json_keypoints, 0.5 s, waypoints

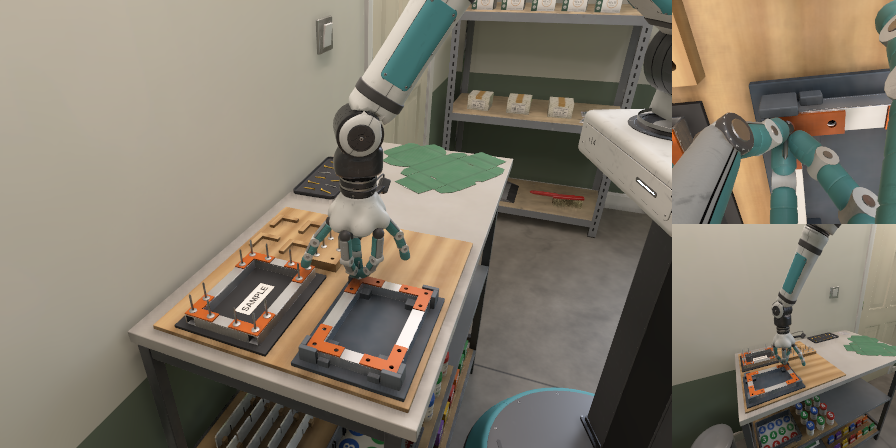R 573 62 61, 0 0 -100, -14 99 0, 2, tips 0 -8 146, 89 -29 145, 6 8 147, -5 7 147, -91 -30 145. Base. Camera 576 779 560, 4 -87 -50, -100 -3 -3
{"arm": {"points": [572.5, 61.8, 180.9, 574.1, 50.6, 60.9, 571.0, 72.7, 60.9], "thumb": [0.0, -8.1, 146.1], "index": [88.8, -29.0, 145.1], "middle": [6.5, 8.1, 146.8], "ring": [-5.4, 7.3, 147.2], "little": [-90.6, -29.8, 144.8]}, "base": [0.0, 0.0, 0.000]}

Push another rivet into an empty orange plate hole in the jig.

{"arm": {"points": [572.8, 61.5, 212.8, 574.9, 46.0, 92.8, 570.7, 76.7, 92.8], "thumb": [0.0, -12.6, 146.1], "index": [95.8, -31.0, 142.1], "middle": [9.0, 11.4, 146.7], "ring": [-7.6, 10.7, 147.3], "little": [-96.6, -31.8, 140.8]}, "base": [-0.3, -0.2, 0.000]}
